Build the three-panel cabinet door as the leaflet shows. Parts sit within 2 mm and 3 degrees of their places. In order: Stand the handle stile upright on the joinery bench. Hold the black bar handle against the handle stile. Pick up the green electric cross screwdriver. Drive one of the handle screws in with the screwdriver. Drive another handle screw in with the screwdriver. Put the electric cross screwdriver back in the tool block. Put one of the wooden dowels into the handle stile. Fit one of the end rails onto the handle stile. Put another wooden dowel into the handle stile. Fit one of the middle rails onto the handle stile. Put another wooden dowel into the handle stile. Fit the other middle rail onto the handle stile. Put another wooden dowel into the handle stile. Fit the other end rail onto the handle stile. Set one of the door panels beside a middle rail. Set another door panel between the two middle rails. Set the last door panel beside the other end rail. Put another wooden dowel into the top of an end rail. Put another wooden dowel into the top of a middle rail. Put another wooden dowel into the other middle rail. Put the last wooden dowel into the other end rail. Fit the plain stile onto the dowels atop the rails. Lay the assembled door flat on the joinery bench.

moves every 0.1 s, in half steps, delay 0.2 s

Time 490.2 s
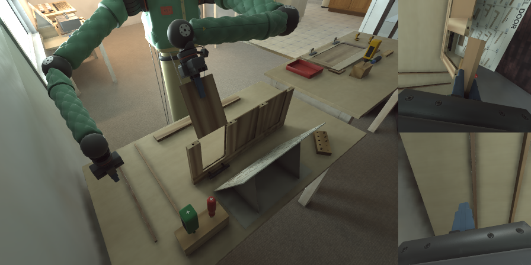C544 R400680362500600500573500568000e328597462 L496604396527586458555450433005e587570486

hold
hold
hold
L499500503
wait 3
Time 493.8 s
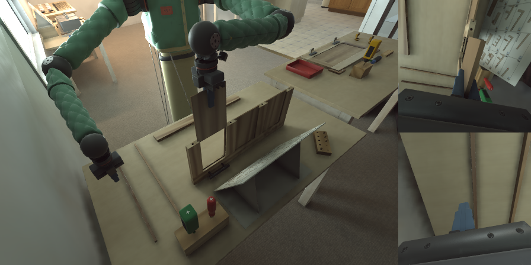C544 R400680362500600500573500568000e328597462 L503606385503600495560494420005e582572483

hold
hold
L500500504
hold
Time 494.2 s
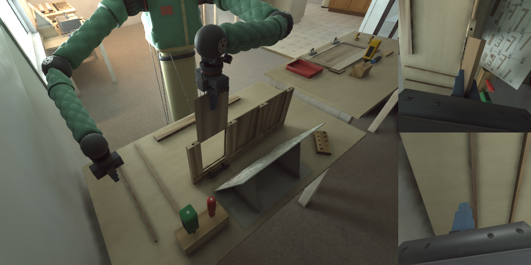C544 R400680362500600500573500568000e328597462 L505607383500600500560500420005e581573483

hold
L503506503
L501514504
L501530504
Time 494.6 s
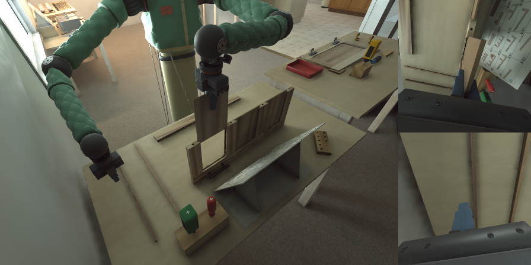C544 R400680362500600500573500568000e328597462 L505607384500600500560500420005e581573483

L501542502
L501556502
L501566504
L501576504e492532503
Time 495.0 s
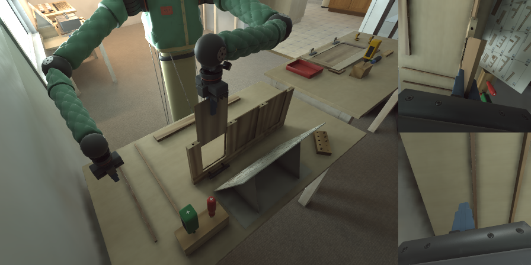C544 R400680362500600500573500568000e328597462 L505614383500600500560500420005e581576483

L501580504
L501582504
L501584504
L501578502
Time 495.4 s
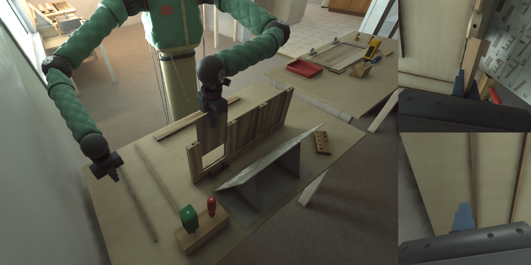C544 R400680362500600500573500568000e328597462 L505630384500600500560500420005e580583485

L501576502
L501560504
L501548504e489518500
L503528501
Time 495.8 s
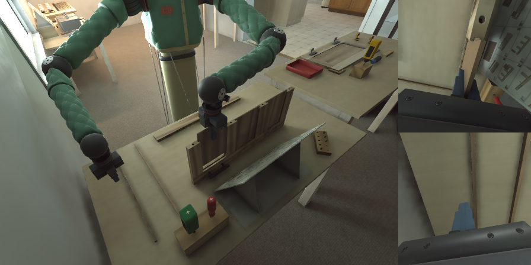C544 R400680362500600500573500568000e328597462 L505646384500600500560500420005e579591486

L503516501
L501506504
L500502504
L500504504
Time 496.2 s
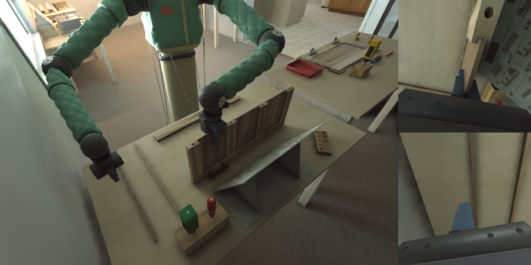C544 R400680362500600500573500568000e328597462 L505651383500600500560500420005e578594487

L501508502
hold
hold
hold
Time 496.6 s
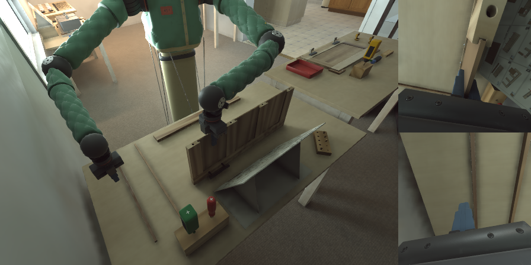C544 R400680362500600500573500568000e328597462 L505652384500600500560500420005e578594487

L501502504500500500525
hold
hold
hold
hold
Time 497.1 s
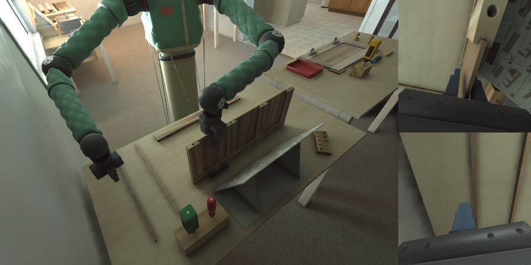C544 R400680362500600500573500568000e328597462 L504652384500600500560500420030e578595487

L501490502
L501480502
L501458502
L503442503
L503432501
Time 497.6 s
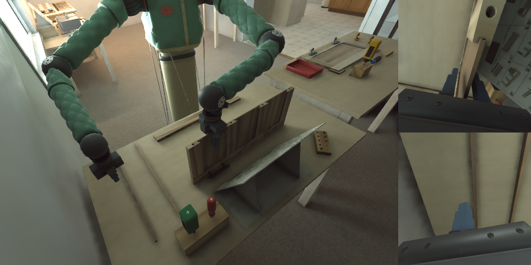C544 R400680362500600500573500568000e328597462 L504651383500600500560500420030e578594487

L503430501
L501444502
L501462502e497478492
L501480502
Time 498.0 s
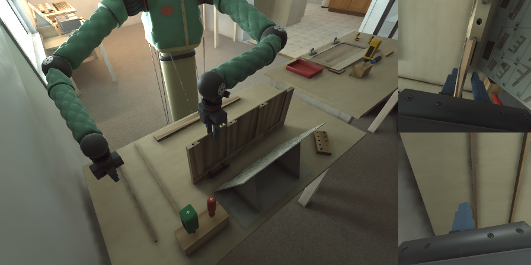C544 R400680362500600500573500568000e328597462 L505638383500600500560500420030e579589486

hold
hold
L515496507500500500492
L534488511
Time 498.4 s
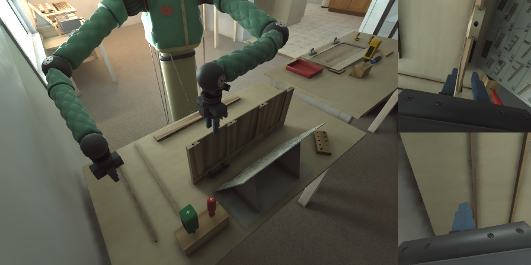C544 R400680362500600500573500568000e328597462 L504632383500600500560500420030e580585485

L561476516
L584468520
L599466525
L604470528e562484541
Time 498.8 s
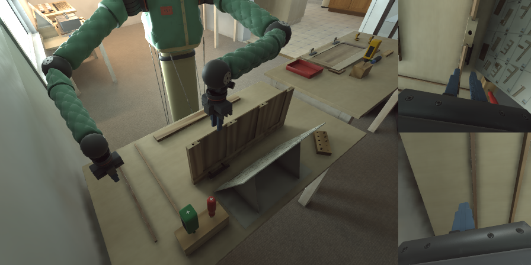C544 R400680362500600500573500568000e328597462 L509631384500600500560500420022e584584488

L609474530e567480548
L609480530501500502500
L612488533
L611498534
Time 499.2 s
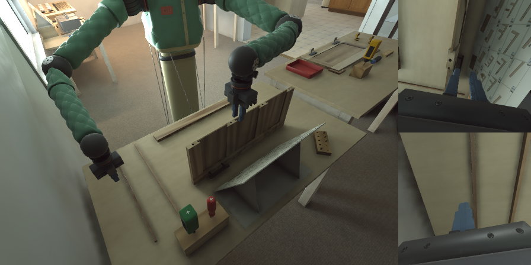C544 R400680362500600500573500568000e328597462 L531623390500600499560500420022e598581497

L611504534
L611514534498500501500e552498555
L604524534
R499500503 L607532535
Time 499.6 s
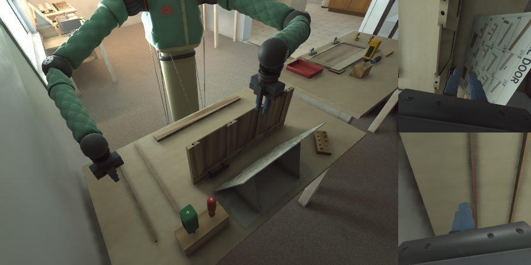C544 R400680362500600500573500568000e328597462 L554622396499600500560500420022e611580509

L600540533
L602548533
L594554529e526510542
L594564529
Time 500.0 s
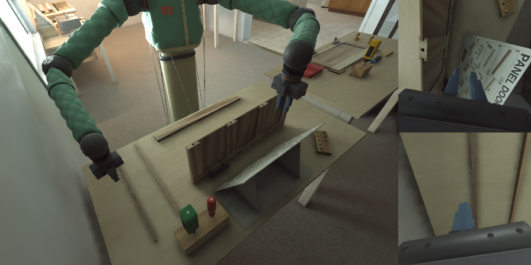C544 R400680362500600500573500568000e328597462 L576628403498600499560500420022e621581521

L588568525
L581574523
L579580518
L575584513
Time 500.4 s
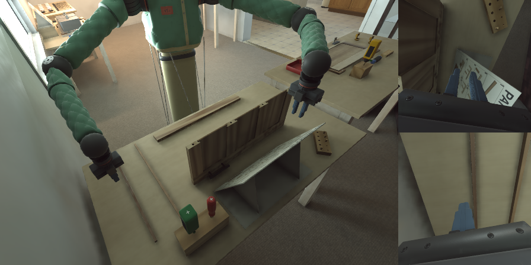C544 R400680362500600500573500568000e328597462 L595641408498600499560500420022e627584531

L573588507501500497500e492526501
L572590503e488522490
L571588495
L571582489
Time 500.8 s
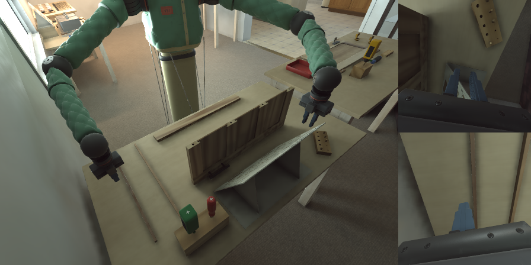C544 R400680362500600500573500568000e328597462 L611658411499600500560501420022e628589536

L571578484
L570566481499500498500
L553546482
L538530488
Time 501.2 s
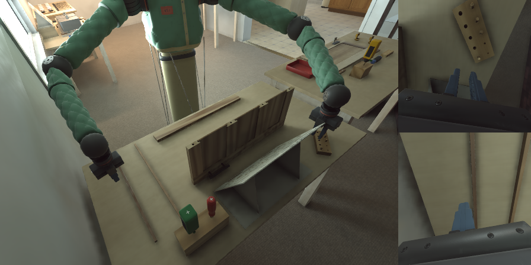C544 R400680362500600500573500568000e328597462 L626675408499600500560501420022e624595532

L518512496
hold
hold
hold
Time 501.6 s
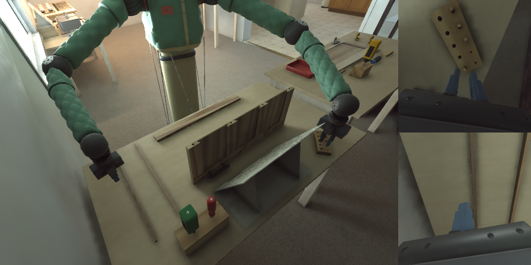C544 R400680362500600500573500568000e328597462 L635682406499600500560501420022e620597528

hold
hold
L498500501
L497500499
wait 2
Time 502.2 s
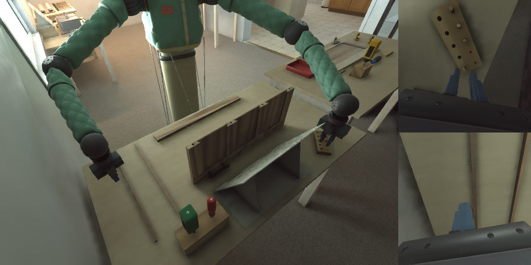C544 R400680362500600500573500568000e328597462 L635682405500600500560500420022e620597528

hold
L499504503
L498510501
L498522501
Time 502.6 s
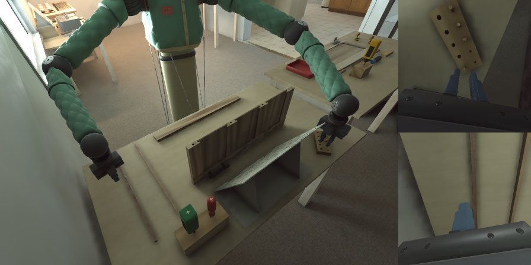C544 R400680362500600500573500568000e328597462 L635682405500600500560500420022e620597527

L498530501
L497534503
L498532501
L499524503499500498500
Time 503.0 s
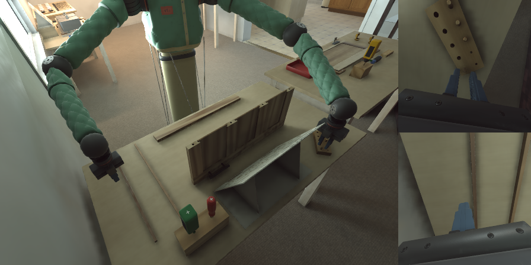C544 R400680362500600500573500568000e328597462 L634686405500600500560500420022e619599526

L498516501
hold
hold
hold
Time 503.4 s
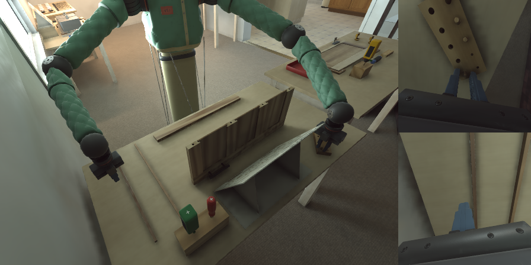C544 R400680362500600500573500568000e328597462 L634692405500600500560500420022e617602525

hold
hold
L499500503500500500478
hold
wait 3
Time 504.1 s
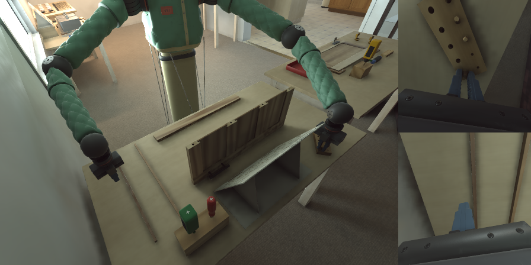C544 R400680362500600500573500568000e328597462 L634692405500600500560500420007e617602525

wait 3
L499496503
L499486503
L498466505e508480497
L492444512
L485424523
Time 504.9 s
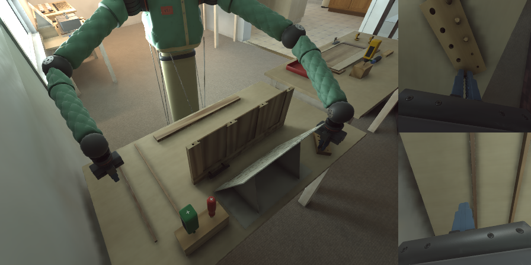C544 R400680362500600500573500568000e328597462 L634690405500600500560500420006e617601526

L476414534
L470406545
L464404552
L461404555e540458549
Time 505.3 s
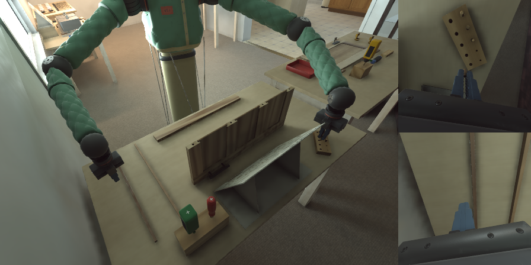C544 R400680362500600500573500568000e328597462 L630674410501600500560499420006e625595533

L459406556
L458408558
L455408563
L455412563
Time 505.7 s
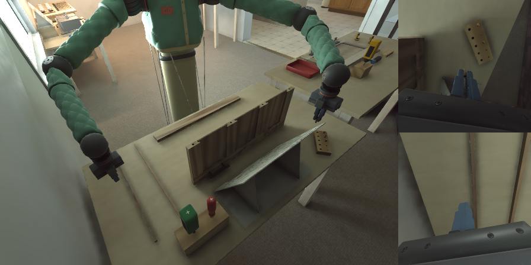C544 R400680362500600500573500568000e328597462 L622655421501600499560499420006e634586545

L453416564
L448418568
L447424571
L448434573e518472542
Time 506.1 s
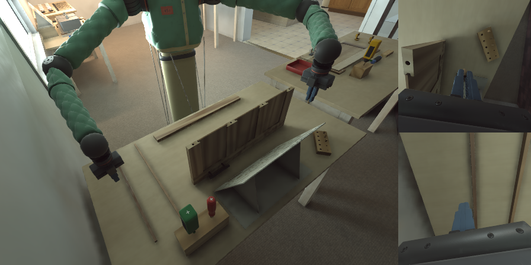C544 R400680362500600500573500568000e328597462 L613637433501600499560499420006e640580556

L447452575e515476541
L451478565e511488534
L463508550e506498523
L479524529e502506510
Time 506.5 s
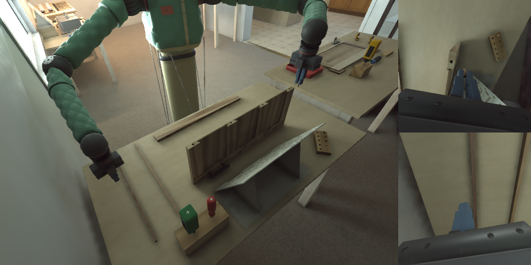C544 R400680362500600500573500568000e328597462 L603625448501600499560499420006e644574566

L490526514
L497518503
L499510503
hold
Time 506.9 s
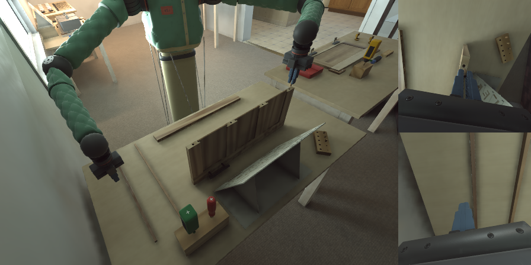C544 R400680362500600500573500568000e328597462 L599629453500600500560500420006e645574571

hold
hold
L499504503
L499506503
L499510503
